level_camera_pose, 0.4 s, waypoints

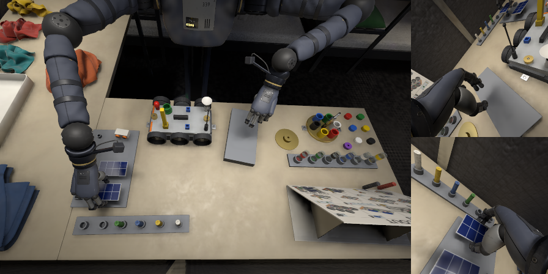R -293 673 134, 0 100 -1, 1 -1 -100, 51, tips 15 12 125, 24 79 126, 7 79 125, -10 41 57, -21 41 53. L 215 610 405, -1 100 0, 42 0 91, 32, tips 15 -23 124, 24 -70 125, 6 -70 125, -10 -40 66, -21 -39 60. Base. Camera 744, 6 89 46, 100 -6 0
R427668283500600499501499400051t500500500i500500500m500500500r500500500l500500500 L554653351499600500542500591032t500500500i500500500m500500500r500500500l500500500 B500500500

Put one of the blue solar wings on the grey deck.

R430665284500600499501499400037t501512499i499493500m500494499r499503498l500501498 L554653351500600500542500591032m500501500
